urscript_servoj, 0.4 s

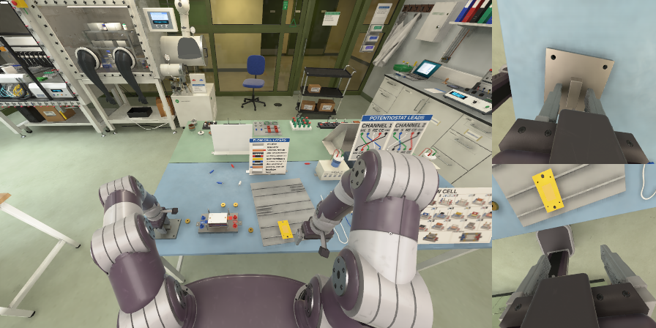R joints 18 4 36 126 1 12 -18, 288 -261 187, 1 0 -100, 0 -100 0, 94. L joints 33 55 29 72 0 24 58, 428 423 28, 0 0 -100, 100 1 0, 44. Torso joints 838. Base. Camera 25 0 868, 72 -1 -69, -1 -100 0
servoj([0.3136, 0.0778, 0.6366, 2.2021, 0.0093, 0.2177, -0.3227]) # right
rq_move(0) # right
servoj([0.5676, 0.9552, 0.5108, 1.2523, 0.0014, 0.4168, 1.0127]) # left
rq_move(137) # left
set_torso([0.838])
set_base([0.000, 0.000, 0.0000])

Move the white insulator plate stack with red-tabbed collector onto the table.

servoj([0.3146, 0.0774, 0.6368, 2.2026, 0.0100, 0.2173, -0.3243]) # right
servoj([0.5640, 0.9194, 0.5140, 1.2781, 0.0012, 0.4242, 1.0167]) # left
set_base([0.000, 0.000, 0.0003])
